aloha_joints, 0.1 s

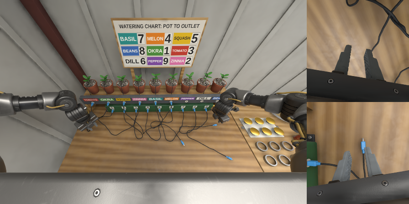R joints 72 49 -107 86 -67 -29 24, 497 -488 95, 10 -35 -93, -96 -27 0, 27. L joints 82 56 -116 111 -62 -21 13, 419 406 132, 7 8 -99, 78 -63 0, 27. Torso joints 912. Base. Head 0 52. Camera 126 0 781, 62 0 -79, 0 -100 0
[1.438, 0.984, -2.029, 1.945, -1.082, -0.370, 0.235, 0.24, 1.265, 0.858, -1.865, 1.503, -1.176, -0.513, 0.411, 0.24, 0.912, 0.000, 0.000, 0.000, -0.001, 0.906]

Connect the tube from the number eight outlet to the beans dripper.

[1.437, 0.984, -2.029, 1.944, -1.081, -0.369, 0.234, 0.24, 1.241, 0.850, -1.848, 1.441, -1.194, -0.479, 0.482, 0.24, 0.912, 0.000, 0.000, 0.000, -0.001, 0.906]
